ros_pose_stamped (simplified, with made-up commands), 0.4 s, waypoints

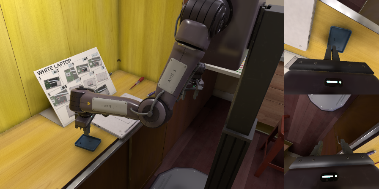R 193 -225 817, 11 -13 -99, 74 67 0, 60. L 468 325 816, 13 -7 -99, -30 95 -10, 4. Base. Camera -107 846 1501, 42 -73 -54, -85 -52 5
right_pose: {position: {x: 0.1932, y: -0.2252, z: 0.8167}, orientation: {x: 0.405, y: 0.910, z: -0.036, w: 0.077}}
right_gripper: {position: 0.0602}
left_pose: {position: {x: 0.4681, y: 0.3246, z: 0.8158}, orientation: {x: -0.154, y: 0.985, z: -0.043, w: 0.060}}
left_gripper: {position: 0.0035}
base: {forward: 0.0000, left: 0.0000, turn_left: 0.000}

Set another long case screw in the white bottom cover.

right_pose: {position: {x: 0.1927, y: -0.2248, z: 0.8170}, orientation: {x: 0.401, y: 0.912, z: -0.036, w: 0.077}}
left_pose: {position: {x: 0.4958, y: 0.3124, z: 0.8194}, orientation: {x: -0.430, y: 0.875, z: -0.171, w: 0.144}}
left_gripper: {position: 0.0059}
base: {forward: 0.0000, left: -0.0001, turn_left: 0.000}
